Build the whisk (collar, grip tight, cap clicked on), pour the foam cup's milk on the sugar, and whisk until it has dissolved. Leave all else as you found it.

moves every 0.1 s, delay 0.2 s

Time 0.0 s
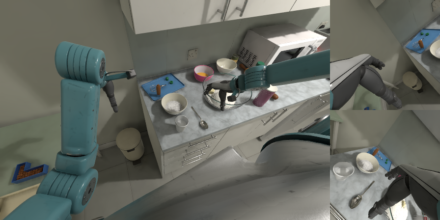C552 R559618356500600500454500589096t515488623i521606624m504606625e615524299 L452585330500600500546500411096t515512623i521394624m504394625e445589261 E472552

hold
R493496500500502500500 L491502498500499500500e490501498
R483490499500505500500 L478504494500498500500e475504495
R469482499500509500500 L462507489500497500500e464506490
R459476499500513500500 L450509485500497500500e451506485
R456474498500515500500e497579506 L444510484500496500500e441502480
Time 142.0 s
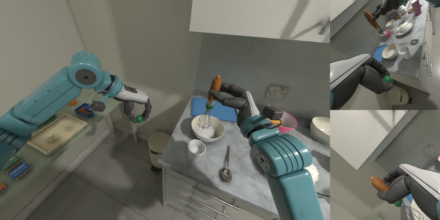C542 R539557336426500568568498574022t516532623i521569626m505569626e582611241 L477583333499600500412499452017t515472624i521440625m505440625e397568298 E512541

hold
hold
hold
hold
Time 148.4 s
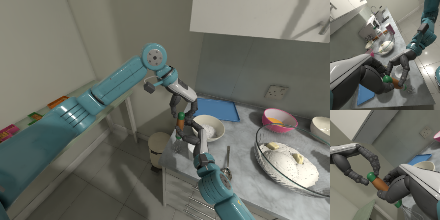C542 R514595334425502566566497575022t517532623i521570626m505570626e572617226 L515582335496600497400496503029t515477625i521433625m504433625e435565314 E512541

hold
hold
hold
Rt499526489i499482495m501491497 L500497500
L500493500
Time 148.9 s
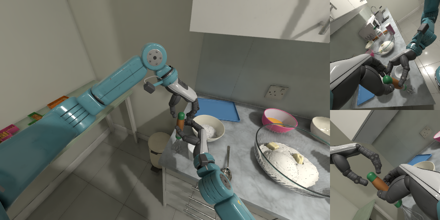C542 R514595334425502566566497575022t517532623i521570626m505570626e572617226 L515582335496600497400496503034t515478624i521429625m504429625e435565314 E512541

L500488501
L499485504499500499500
L498485505
L498489504499500499500
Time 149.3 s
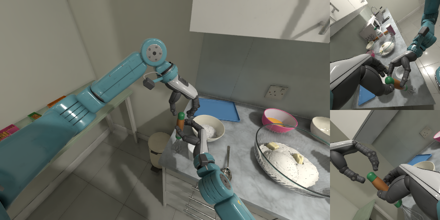C542 R514595334425502566566497575022t517532623i521570626m505570626e572617226 L515577335496600496400496503034t515478624i521429625m504429625e436562314 E512541

L499493502
L500497501499499499500
L500499501
L500500501500500500500
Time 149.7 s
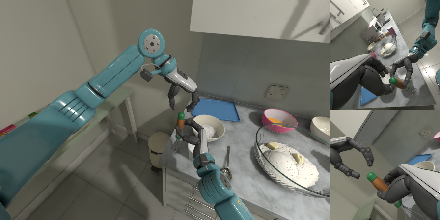C542 R514595334425502566566498575022t517532623i521570626m505570626e572617226 L514574336498600495400498503034t515478624i521429625m504429625e436560315 E512541

hold
Li500499500
Lt515493501i501489501m500495502
Lt539476493i502467497m500477504
Lt550455478i504446486m500444496
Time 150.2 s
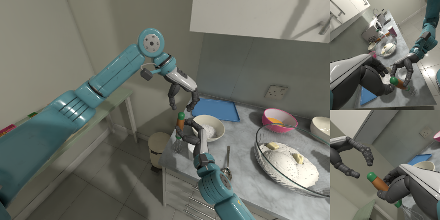C542 R514595334425502566566498575022t517532623i521570626m505570626e572617226 L514574337498600495400498503035t518477624i521427625m504428625e436560315 E512541

Lt538440462i504442474m500429479
Lt505438454i503459475m500443474
Lt487458468i502481484
Lt490482486i500497497m500496496
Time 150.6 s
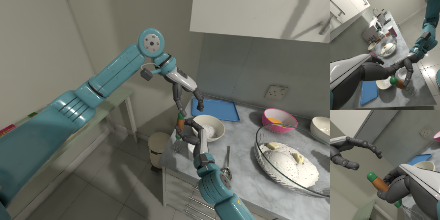C542 R514595334425502566566498575022t517532623i521570626m505570626e572617226 L514574337498600495400498503046t572428598i525369609m504365618e436560315 E512541

Lt496499501i497512511m500508507
Lt498515510i491541526m499548521
Lt488528513i492572526m500590501
Lt476540507i495578514m502591468
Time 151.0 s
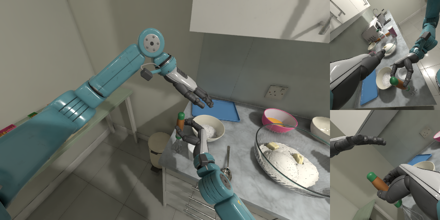C542 R514595334425502566566498575022t517532623i521570626m505570626e572617226 L514574337498600495400498503020t559403581i523372612m504363616e436560315 E512541

Lt468543495i498552502m503559452
Lt475532494m502520466
Lt486517494i500509498
Lt493506496i501506498m500501494
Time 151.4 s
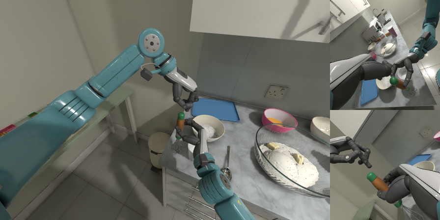C542 R514595334425502566566498575022t517532623i521570626m505570626e572617226 L514574337498600495400498503000t533443585i517445627m506454584e436560315 E512541

L500501500
L500505499501500500500t497502498i500502500
L500508499502500500500i500501500
L499508499
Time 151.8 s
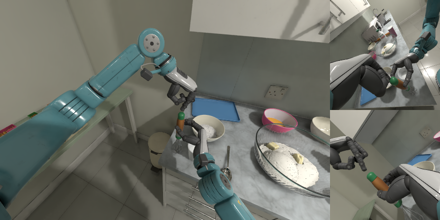C542 R514595334425502566566498575022t517532623i521570626m505570626e572617226 L514574336498600495400498503000t522454581i517452624m506456575e436561315 E512541

L499506500i500501500
L500506500
L500508500
L499510500
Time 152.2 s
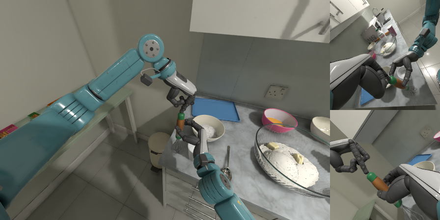C542 R514595334425502566566498575023t517532623i521570626m505570626e572617226 L514577336498600497400498503000t521456580i517453624m506456575e435562314 E512541

L499512501
L498514501
L498515501
L498517501
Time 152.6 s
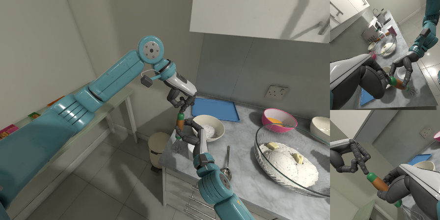C542 R514595334425502566566497575023t517532623i521570626m505570626e572617227 L515577336499600497400499503000t521456580i518456623m506456575e435563314 E512541

L498518502
hold
hold
L498503501i499494502
L496488501499499501500i499493503
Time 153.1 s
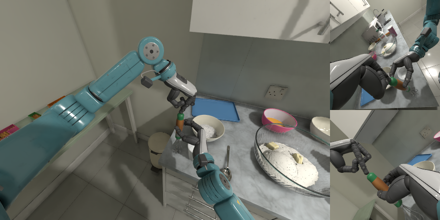C542 R514595334425502566566497575023t517532623i521570626m505570626e572617227 L515577336499600497400499503000t521457580i518457623m506456575e435563315 E512541

L483475502496491495500i499493502
L466468503492483489500i499496501
L452479505489477485500i499500500
R499500500 L448494506488475483500i500503499
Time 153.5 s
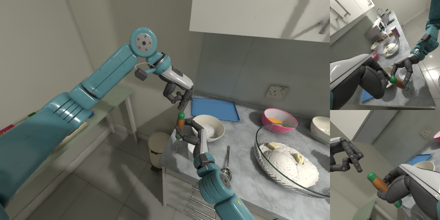C542 R514595334425502566566498575022t517532623i521570626m505570626e572617227 L508569336506599492401506490000t521456580i517450625m506456575e428562313 E512541

R500490501500501500500 L455506504487474483500i500502499
R501476500 L465512501487474483500e449525464
R500460500501501500500e508494522 L477518499487474483500i500501500
R501450500e507492529 L486523497487474483500i500502500
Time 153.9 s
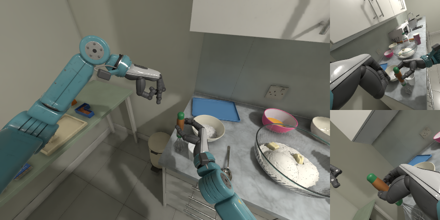C542 R514591334426502567567498574023t513533623i521570626m505571626e573616228 L490569338536592482415524452000t521456580i517452624m506456575e405572301 E512541

R505447501500502500500e504491531 L494527495487473482500
R511450501500503500500e503490530 L499530493487473482500i500499500
R526464503501505500500e512491519 L501531492487474483500
R541480505501507500500e522492505 L503531491487474483500i500498501
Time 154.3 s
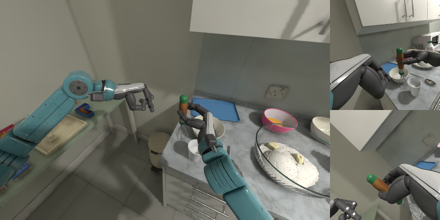C542 R516570334428502569569498572023t513533623i521570626m506571626e575613241 L488579336564575486448529420000t521456580i517454624m506456575e393583284 E512541

R551492507501507500500e529493494 L506531490487474482500e514544453
R553497507501507500500t505525490m499488497e530493489 L511532488487474482500
R553500507501508500500e529493487 L522534485487474483500
R553501507501508500500 L534535481488475485500
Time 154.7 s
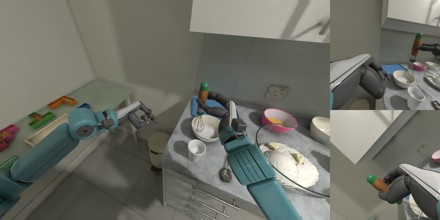C542 R536564337434501576575497565023t513533623i521570626m505571626e586609240 L491591332584555501488520403000t521456580i517452625m506456575e397601264 E512541

R554502507501507499500 L545534477490479487500e583540435
R554503506501507499500 L550530476492483490500e571521446
R552503507501508500500 L541521481494488493500e547508465
R549504507500507500500 L526513488497493496500e526502481
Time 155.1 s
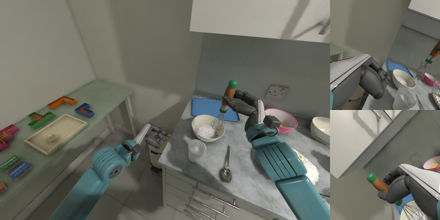C542 R562565340444500583583495556023t514533623i521570626m504570627e597605234 L510605323590538523523503403000t521456580i517452625m506456575e427617238 E512541

R537503506500505500500 L512507495499497499500e511500492
R524502503500504500500 L504502499500499500500e503500498
R512501502
Rt505526489
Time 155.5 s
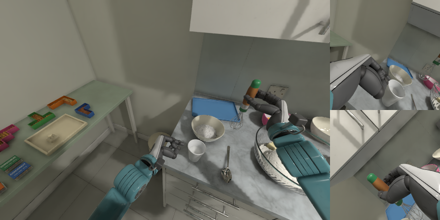C542 R575566342449500586586495551023t514533623i520570626m504570627e603602230 L515608321589536526528501404000t521456580i517452625m506456575e434618233 E512541

hold
hold
hold
hold
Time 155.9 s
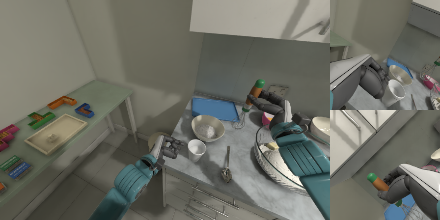C542 R576566343450500587586495550022t516533623i520570626m504570627e603602230 L515608321589536526528501404000t521456580i517452625m506456575e434618233 E512541

hold
Lt500500502i499497501
Lt499502518i499483504m500499511
Lt497519538i500466504m499490531
Lt496542541i502456501m498461547
Lt496552526i504460497m498441538
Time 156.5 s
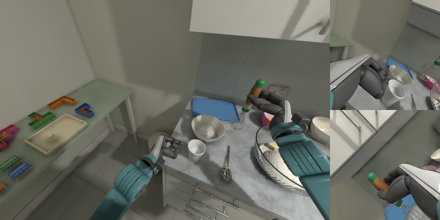C542 R576566343450500587586495550022t516533623i520570626m504570627e603602230 L515608321589536526528501404000t520458598i516437628m506456587e434618233 E512541

Lt498538509i504471495m499455521
Lt499520499m500473502
Lt499508498m500488499
hold
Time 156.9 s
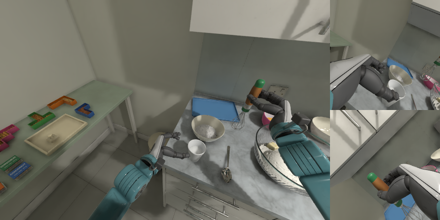C542 R576566343450500587586495550022t516533623i520570626m504570627e603602230 L515608321589536526528501404094t516508624i521396625m504402626e434618233 E512541

hold
hold
hold
hold
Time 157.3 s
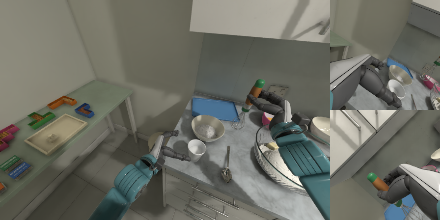C542 R576566343450500587586495550022t516533623i520570626m504570627e603602230 L515608321589536526528501404096t515512623i521394624m504394625e434618233 E512541

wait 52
Rt504525489m501489495
hold
hold
hold
hold
hold
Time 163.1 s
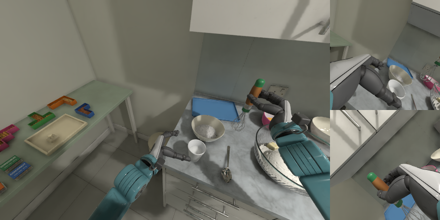C542 R576566343450500587586495550022t517532623i520570626m505569626e603602230 L515608321589536526528501404096t515512623i521394624m504394625e434618233 E512541

hold
hold
hold
hold
hold
hold
hold
hold
Rm500490497
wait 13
Rt502525490
hold
hold
hold
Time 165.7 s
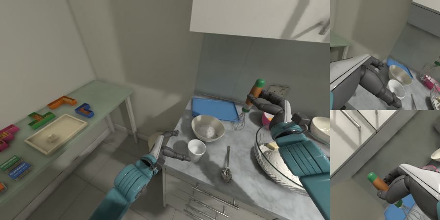C542 R576566343450500587586495550022t517533623i520570626m505570626e603602230 L515608321589536526528501404096t515512623i521394624m504394625e434618233 E512541

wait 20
Rt501525490
hold
hold
hold
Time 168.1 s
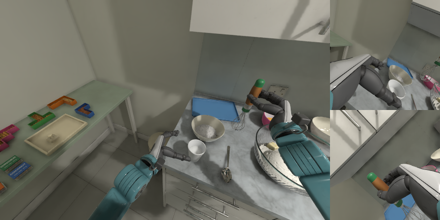C542 R576566343450500587586495550023t516532623i521570626m505570626e603602230 L515608321589536526528501404096t515512623i521394624m504394625e434618233 E512541

hold
hold
hold
hold
hold
hold
hold
hold
hold
hold
hold
hold
hold
hold
hold
hold
hold
Rt503526489
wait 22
Rt504526489
hold
hold
hold
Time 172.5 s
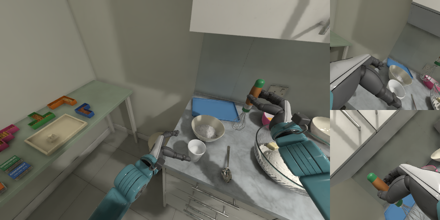C542 R576566343450500587586495550022t516532623i521570626m505570626e603602230 L515608321589536526528501404096t515512623i521394624m504394625e434618233 E512541

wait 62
Rt502526489m499490497
hold
hold
hold
hold
hold
hold
hold
hold
hold
hold
hold
hold
hold
hold
hold
hold
hold
hold
hold
hold
hold
hold
hold
hold
hold
hold
L505507501t500493502i500502501m500503501e499500503
L510514503500500499500t500490501i500508501m500509500e498501507
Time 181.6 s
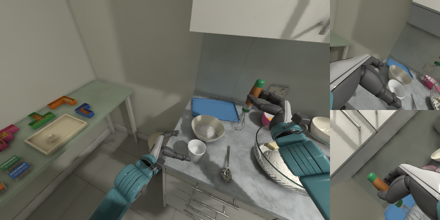C542 R576566343450500587586495550022t516533623i520570626m504570626e603602230 L515608321589536526528501404096t515512623i521394624m504394625e434618233 E512541

L514519505i500511501m500512500e500501510
L516521506t500495500i500506500m500504500e504501509
L517521506500500499500t500497500i500505500m500505500e510501506
L518522506t500495500m500502500e515501502
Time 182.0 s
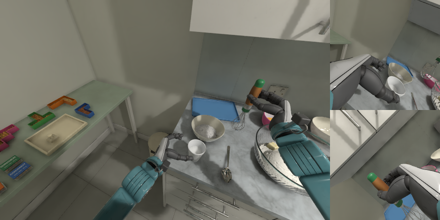C542 R576566343450500587586495550022t516533623i520570626m504570626e603602230 L521616323590535526528500404083t515502624i521404625m504404625e435618237 E512541

L518521506t500487501i500508501m500506500e518500501
L518520506500499499500t500497500i500502500m500501500e519500501
L515516505t500503500i500499500e517500501
L512511503e513500501
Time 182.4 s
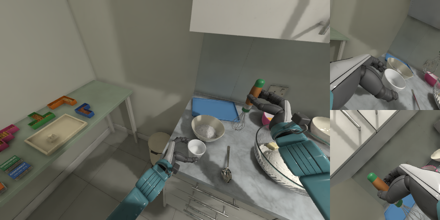C542 R576566343450500587586495550022t516533623i520570626m504570626e603602230 L529625326590534527528500404071t515494625i521409626m504408625e442618237 E512541

L506505502e507499501
Le503500501
L500500500
Rt502525490i500482495m501490497
